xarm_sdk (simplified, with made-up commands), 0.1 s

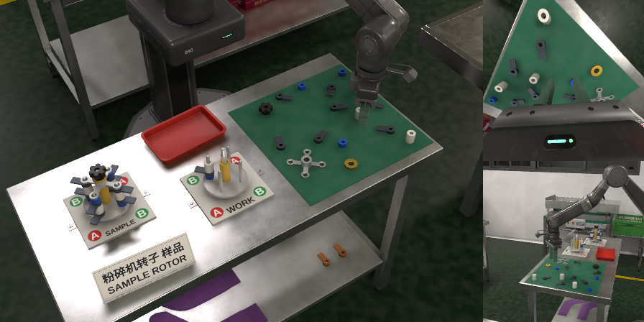R 684 139 802, -1 0 -100, 67 -74 0, 37. Base. Camera 1450 -664 1802, -59 35 -73, 54 84 -3
arm.set_servo_cartesian([683.8, 139.1, 802.4, -180.0, 0.4, 42.0])
arm.set_gripper_position(287)
base.move(0.0, 0.0, 0.0)

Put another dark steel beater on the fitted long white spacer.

arm.set_servo_cartesian([694.8, 189.4, 780.4, -180.0, 0.0, 41.6])
